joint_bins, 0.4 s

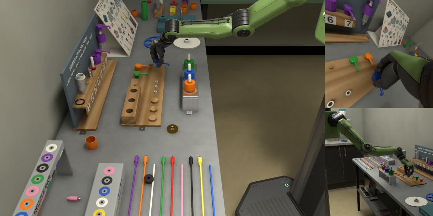R joints 25 36 57 -67 61, 517 -568 88, 0 0 -100, 31 -95 0, 23, tips 16 26 124, 25 64 126, 6 65 125, -10 43 56. Torso joints 815. Base. Camera 775 738 857, -16 -77 -62, -97 22 -3

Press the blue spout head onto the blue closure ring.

126 129 132 127 129 22 128 128 128 128 128 128 128 128 128 128 128 128 128 115 128 120
